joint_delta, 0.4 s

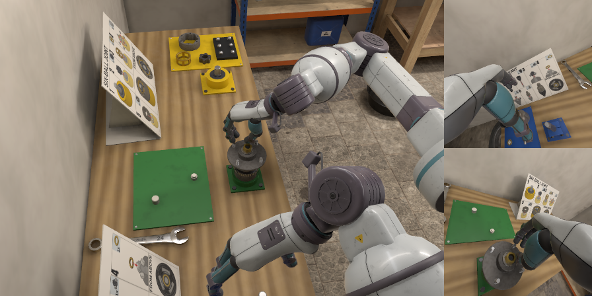R joints -27 83 79 132 59 -97 77, 548 -545 964, 3 -2 -100, 67 -74 4, 19, tips 14 46 149, 34 86 155, 9 86 155. L joints 149 25 -79 103 79 -98 76, 705 -58 1179, 0 0 -100, -100 0 0, 119, tips 21 14 152, 30 -130 154, 6 -130 154. Torso joints 281. Base. Camera 857 224 1876, -20 -62 -76, -96 29 1

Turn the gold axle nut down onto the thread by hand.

R499543483479502504526527t509472506i500500500m500501500 L499502500499499502497500 B500500500
